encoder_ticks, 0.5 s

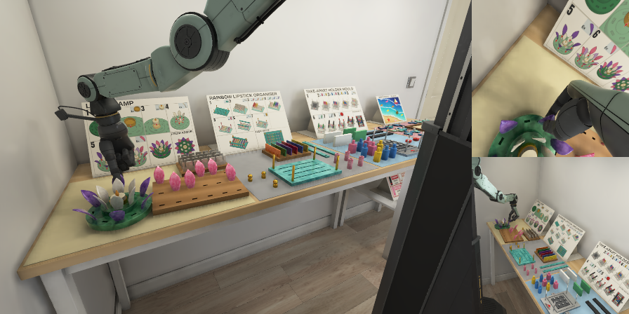R joints 8 46 36 -6 -85 53, 707 -67 70, -36 44 -82, 36 -74 -56, 0, tips 19 47 148, 22 66 150, 8 54 76, -14 51 67. Torso joints 832. Base. Camera 209 425 357, 24 -90 -36, -97 -25 -2
2134,2577,2456,1980,1075,2648,0,19,47,148,22,66,150,8,54,76,-14,51,67,832,0,0,2048

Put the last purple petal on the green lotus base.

2134,2587,2414,1979,1108,2651,0,20,56,145,23,58,147,8,54,76,-14,51,67,832,0,0,2048
